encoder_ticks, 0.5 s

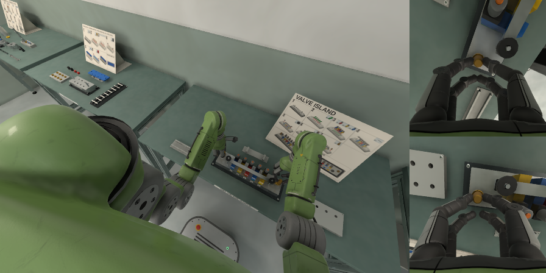R joints -7 3 47 53 118 150 27, 501 -146 71, -18 -3 -98, -16 99 0, 13, tips 19 -15 147, 18 15 147, -18 10 145, -18 -11 145. L joints 2 9 1 108 128 151 141, 476 168 70, 6 -16 -98, -94 -35 0, 12, tips 19 15 147, 18 -14 146, -18 -7 143, -18 6 143. Torso joints 798. Base. Camera 95 37 784, 49 30 -82, 52 -86 0
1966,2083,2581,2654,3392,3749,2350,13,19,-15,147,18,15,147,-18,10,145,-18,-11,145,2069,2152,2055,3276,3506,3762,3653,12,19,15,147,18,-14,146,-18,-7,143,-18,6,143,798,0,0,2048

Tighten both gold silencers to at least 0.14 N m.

2036,2090,2452,2834,3430,3808,2824,0,19,-1,141,18,-7,138,-18,-6,138,-18,5,138,2064,2188,2158,3094,3381,3902,3029,0,19,0,141,18,6,137,-18,4,138,-18,-5,138,798,0,0,2048
